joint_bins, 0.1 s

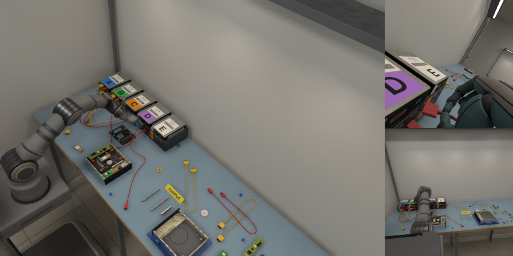R joints 1 53 28 80 91 -81 -32, 610 -8 86, 37 -31 -87, 8 -93 36, 0, tips 15 30 91, 17 42 92, 6 37 53. Torso joints 564. Base. Camera -29 -872 1203, 54 44 -72, 71 -70 10

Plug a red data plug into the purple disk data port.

128 128 128 128 128 128 128 1 128 128 128 128 128 128 128 128 128 128 128 128 128
